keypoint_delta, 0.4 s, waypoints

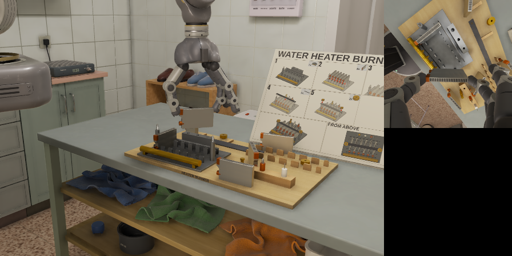R 15 228 972, 2 100 0, 95 -2 30, 87, tips 0 -58 176, 30 94 176, 0 52 178, -30 95 177. Base. Camera 389, 0 28 96, 100 -1 0

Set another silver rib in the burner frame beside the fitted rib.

R441516550543500463453501543t500513500i500500500m500481498r500500499 B500500500
